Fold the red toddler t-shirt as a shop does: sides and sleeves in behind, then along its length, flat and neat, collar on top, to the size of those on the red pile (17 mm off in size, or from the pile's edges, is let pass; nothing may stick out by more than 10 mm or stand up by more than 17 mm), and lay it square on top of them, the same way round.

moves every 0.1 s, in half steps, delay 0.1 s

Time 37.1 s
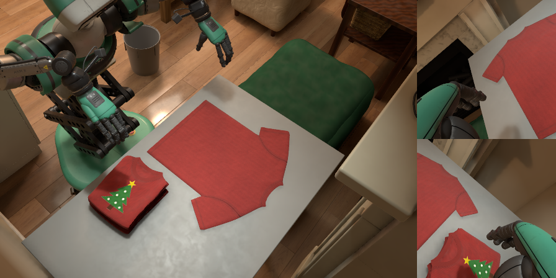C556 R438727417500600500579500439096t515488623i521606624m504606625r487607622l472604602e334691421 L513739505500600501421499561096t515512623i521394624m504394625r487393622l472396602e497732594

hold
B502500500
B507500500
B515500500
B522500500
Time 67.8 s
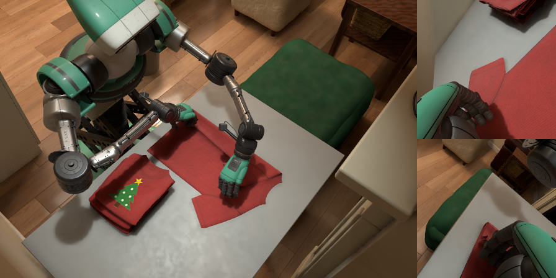C556 R487787463500600500564500576026t515526624i521568625m504567625r488568622l472570609e417734381 L531787400515598488564500577026t515473624i521433626m504432626r487432621l472430609e523752503

hold
R489496491 L486496485500502502500
R482492482 L473492473
R480488478498502502500 L473486475
R482484480 L485478492500498500500
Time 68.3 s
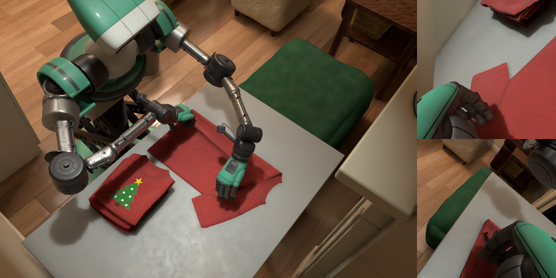C556 R484786460500600500565500576026t515526624i521568625m504567625r488568622l472570609e413734380 L527785396514598488565500576026t515473624i521433626m504432626r487432621l472430609e521751499

R486478483500504500500 L496464504
R488472483500506500500 L499450510500496502500
R490464483500506500500 L499442512500496502500
R492458481500506500500 L500446514500496504500
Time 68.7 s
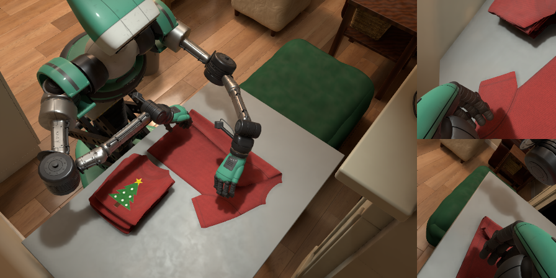C556 R482780457500600500567500574026t515526624i521568625m504567625r488568622l472570609e408731378 L527777398514598488563501578026t515473624i521433626m504432626r487432621l472430609e522748500

R492456481500506500500 L500456518502496504500
R492454479500506500500e476476499 L502464522502494504500
R491458477500508502500 L503468528504492504500
R489464471498510502500 L505468532505492506500
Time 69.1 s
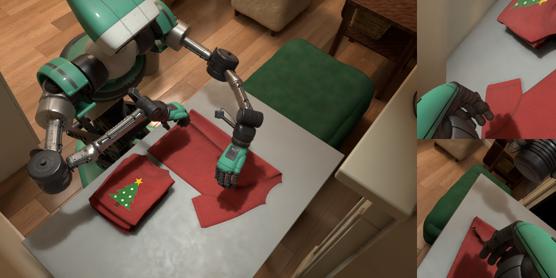C556 R480771452500600500571500571026t515526624i521568625m504567625r488568622l472570609e402727378 L527769402512599490560501580026t515473624i521433626m504432626r487432621l472430609e525746503

R486470467498514500500 L506470538505494506500e517490530
R486470465500516500500 L507470544503494506500
R488472463500516500500 L509472549502492504500
R488472461500516500500 L512474553502492504500
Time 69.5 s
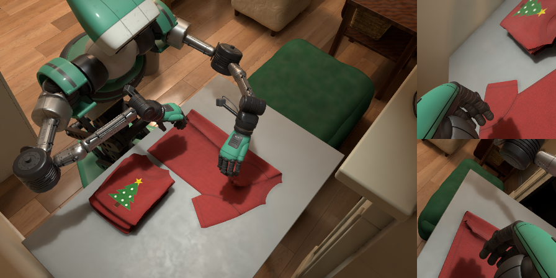C556 R478765445500600500578500563026t515526624i521568625m504567625r488568622l472570609e394726377 L529763411509599493555501583026t515473624i521433626m504432626r487432621l472430609e528744510

R488474459500518500500 L514476559505492506500
R487476457500518500500 L515478563505494506500
R487478457500516500500 L515480565505494506500
R487478457498514502500 L513484565505494506500
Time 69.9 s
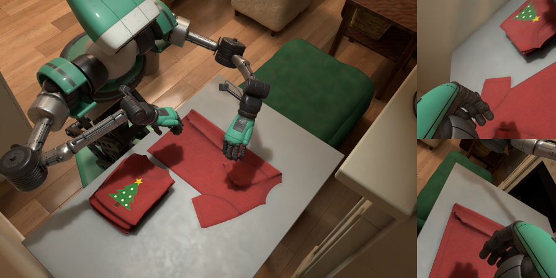C556 R475760437500600500585500553026t515526624i521568625m504567625r488568622l472570609e385725378 L531759423506600496551501586026t515473624i521433626m504432626r487432621l472430609e532745519

R489482457498514502500 L515486567502494504500
R490484459500514500500 L517488567502494504500e510498559
R490488461500514500500 L517490567502494504500
R490488461500512500500 L515492565504494504500
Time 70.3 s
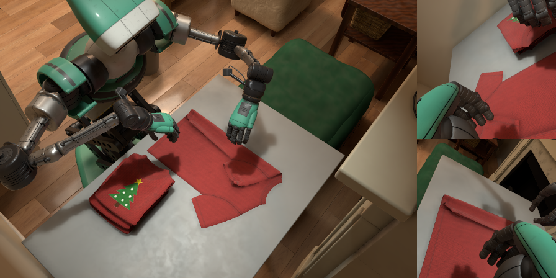C556 R473757428500600500590500544026t515526624i521568625m504567625r488568622l472570609e378725380 L535756437503600497547501588026t515473624i521433626m504432626r487432621l472430609e534745531

R492492461500512500500 L515496563504494504500
R492492461500512500500 L517496563502496504500
R492494463498512500500 L517496563502496504500
R492494467498510500500 L514496559502496504500
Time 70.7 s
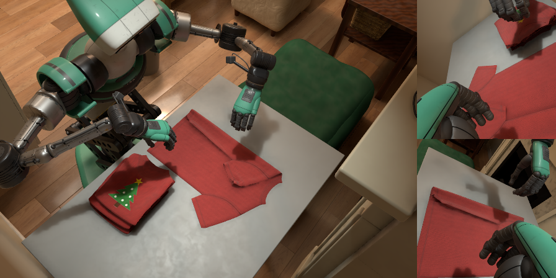C556 R471756420500600500593500536026t515526624i521568625m504567625r488568622l472570609e373726381 L538755450501600499544501590026t515473624i521433626m504432626r487432621l472430609e534746542

R494496479 L508498537
hold
hold
hold
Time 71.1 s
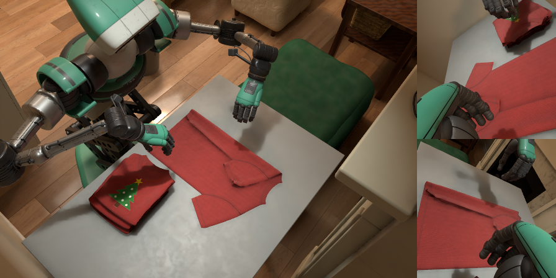C556 R471755417500600500594500534026t515526624i521568625m504567625r488568622l472570609e371726382 L539755454500600500543500590026t515473624i521433626m504432626r487432621l472430609e534746546

R500500502
hold
R500500502
R500500502
hold
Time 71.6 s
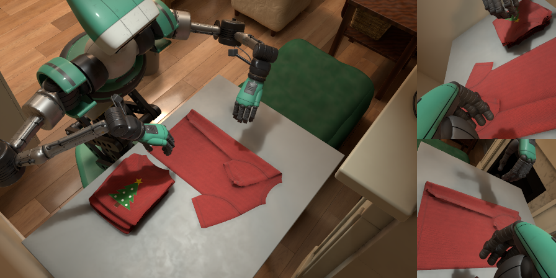C556 R471755417500600499594500534026t515526624i521568625m504567625r488568622l472570609e371726381 L539755454500600500543500590026t515473624i521433626m504432626r487432621l472430609e534746546

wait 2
R516504496
R531508493500498500500
R541514490
R541516490500496500500e535496490
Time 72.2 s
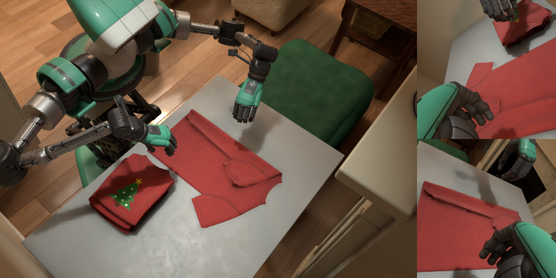C556 R476757416499600499594501535026t515526624i521568625m504567625r488568622l472570609e376726380 L539755454500600500543500590026t515473624i521433626m504432626r487432621l472430609e534746546

R541520490502496500500e535494492
R541524488500496498500
R539528488500496498500
R535532490500496498500
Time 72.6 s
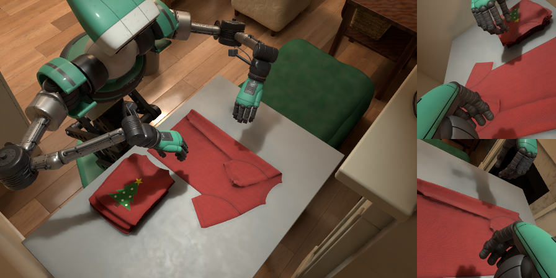C556 R483761414500600500593500537026t515526624i521568625m504567625r488568622l472570609e383726378 L539755454500600500543500590026t515473624i521433626m504432626r487432621l472430609e534746546

R529534491500494500500
R523538491500494500500
R515536492
R510536495
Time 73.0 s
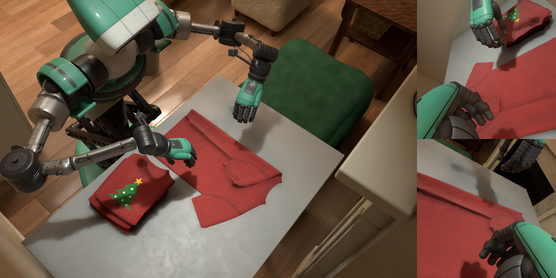C556 R489769412499600500591501541026t515526624i521568625m504567625r488568622l472570609e388729378 L539755454500600500543500590026t515473624i521433626m504432626r487432621l472430609e534746546

R506536497
R504538498
R502536498
R502532498
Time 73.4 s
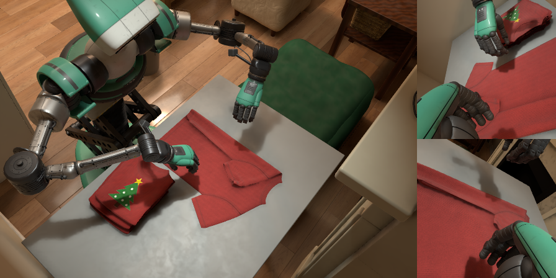C556 R490776411499600500591500541026t515526624i521568625m504567625r488568622l472570609e388731378 L539755454500600500543500590026t515473624i521433626m504432626r487432621l472430609e534746546

R500520498
R500508500
hold
hold
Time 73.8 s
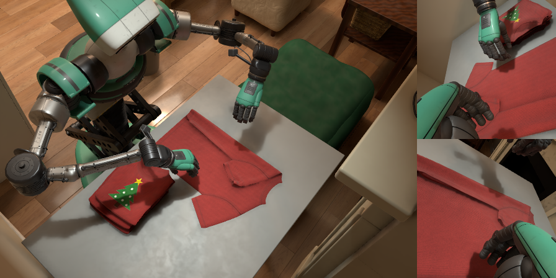C556 R490780411500600500591500541026t515526624i521568625m504567625r488568622l472570609e388732378 L539755454500600500543500590026t515473624i521433626m504432626r487432621l472430609e534746546

hold
hold
R500498498
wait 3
R498500500
R496500498
R494500499
R492498497500498500500
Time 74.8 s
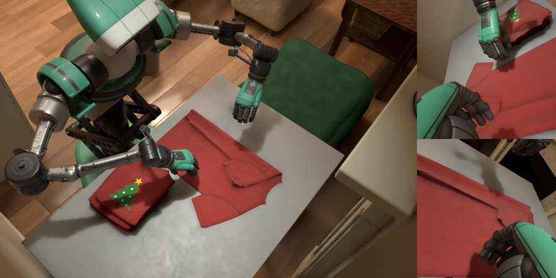C556 R490780410500600500591500541026t515526624i521568625m504567625r488568622l472570609e388732378 L539755454500600500543500590026t515473624i521433626m504432626r487432621l472430609e534746546

R492498497
R492500497
R490500497
R490500497
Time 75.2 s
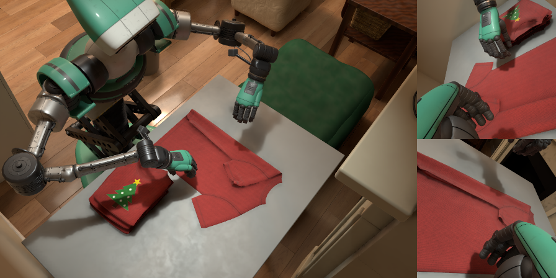C556 R488780410500600500591500542026t515526624i521568625m504567625r488568622l472570609e386732378 L539755454500600500543500590026t515473624i521433626m504432626r487432621l472430609e534746546

R490498497
R490498497
R489500495
R491500495
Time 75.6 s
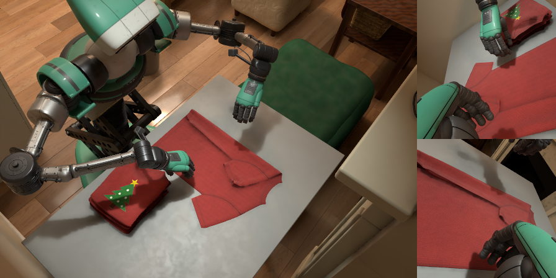C556 R486780409500600500591500542026t515526624i521568625m504567625r488568622l472570609e383732378 L539755454500600500543500590026t515473624i521433626m504432626r487432621l472430609e534746546

R494500497
R494500499
R494500499
hold
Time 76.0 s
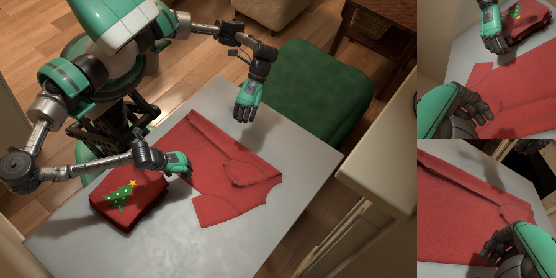C556 R485780408500600500591500542026t515527624i521568625m504567625r488568622l472570609e382732378 L539755454500600500543500590026t515473624i521433626m504432626r487432621l472430609e534746546

hold
hold
R508490501500496498500 L477500494500502500500m500501500l500501500
R516482502500494498500t499499500 L455500489500504500500
R522476500500494500500 L442502486500504500500
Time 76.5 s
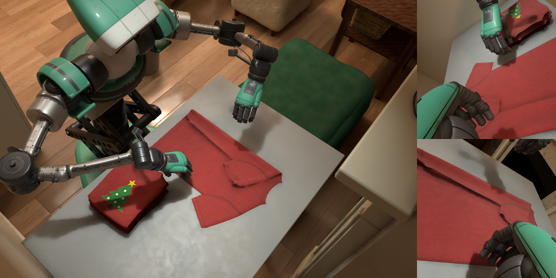C556 R486779408500600500590500543026t515526624i521568625m504567625r488568622l472570609e384732378 L536755454500600500544500590025t515473624i521433626m504433626r487432621l472430609e534747546

R522478498500494500500e524488497 L444502488500504500500e500500496
R522484496500494498500 L442504486500504500500e501500494
R519490492500494498500 L440502486500506500500
R519496486500492498500t501500500 L438506485500506500500
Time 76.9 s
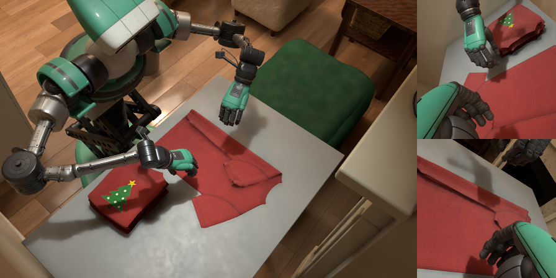C556 R491775408501600500588499548027t514526624i521568625m504567625r488568622l472570609e388731377 L523756451500600500547500588025t515473624i521433626m504433626r487432621l472431609e534747544

R518496480498490498500 L438504485500506500500
R518500476496490498500 L436508485500506502500
R519500472496490496500 L436510485500506502500
R523500467498490496500 L436512485500506500500
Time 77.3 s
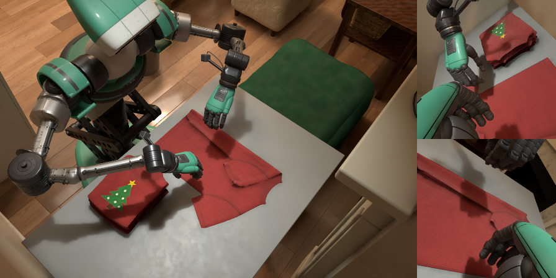C556 R494775403502600498585499553027t515526624i521568625m504567625r488568622l472570609e392732377 L511758448500600500550500586025t515473624i521433626m504433626r487432621l472431609e534749540

R522500463498488496500 L434514485500508500500
R522500459496488496500e520498500 L434516485500508500500
R520500458496488496500 L436518485500508500500
R520498458496488496500 L438518487498506500500
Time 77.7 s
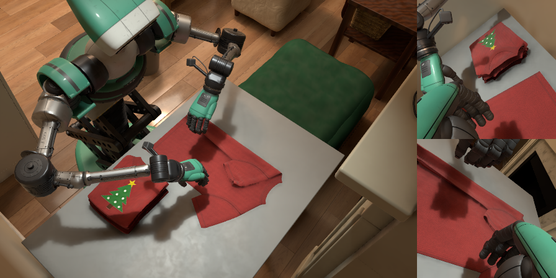C556 R499775396504600496580499560027t515526624i521568625m504567625r488568622l472570609e396732377 L498761445500600501555499584025t515473624i521433626m504433626r487432621l472431609e533751534

R520500458496488496500 L438522487500506502500
R520500458496488496500 L442522488500508500500
R518500460496488496500 L446522488500508500500
R516500462496488496500 L451522489498508500500
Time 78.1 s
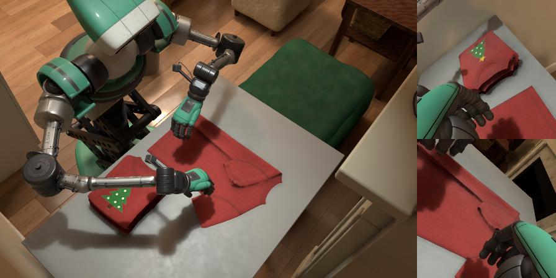C556 R503775386508600494574498567027t515526624i521568625m504567625r488568622l472570609e401733377 L485766442500600500560499580025t515473624i521433626m504433626r487432621l472431609e532753529

R515502468496488496500 L453526491500506500500
R515504472496490496500 L457526493500506500500
R514506476498492496500 L459524492500506500500
R512512477498494498500 L465524494
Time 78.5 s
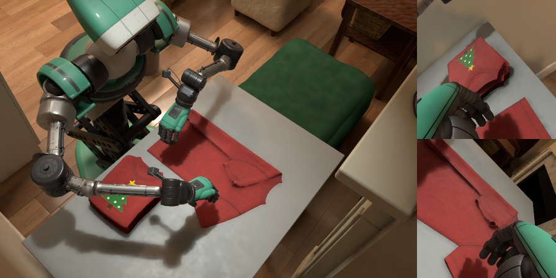C556 R506776380510599492569499572027t515526624i521568625m504567625r488568622l472570609e406734378 L477770440500600500563499578025t515473624i521433626m504433626r487432621l472431609e530756524

R510520481498496498500 L467526495500504500500
R508526483498496498500e512502503 L472532497e495510494
R508526485498496498500 L474538497
R508526485498496498500 L477542496
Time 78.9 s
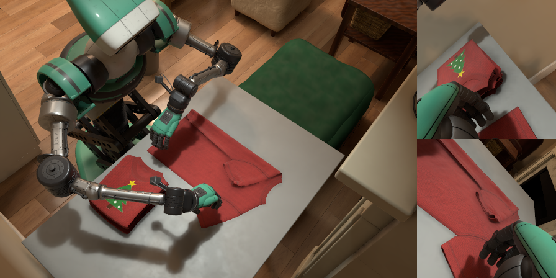C556 R508780376511599492566499575027t515526624i521568625m504567625r488568622l472570609e409735379 L470777439500600501565499576025t515473624i521433626m504433626r487432621l472431609e529758522

R507530487 L480542498
R507530487498498498500 L482542498
R505526489498496498500 L484542498
R503516494 L490526499
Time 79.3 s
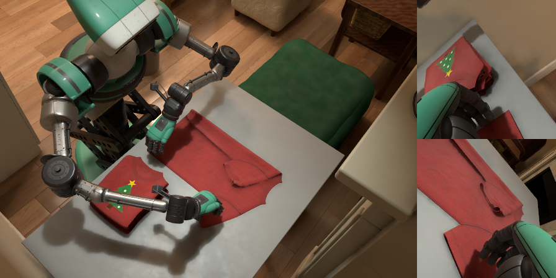C556 R510786373513599491565499576027t515526624i521568625m504567625r488568622l472570609e411738379 L466785438500600501565499576025t515473624i521433626m504433626r487432621l472431609e527763522

hold
hold
hold
R500500500 L502500500
R504502498 L502504502
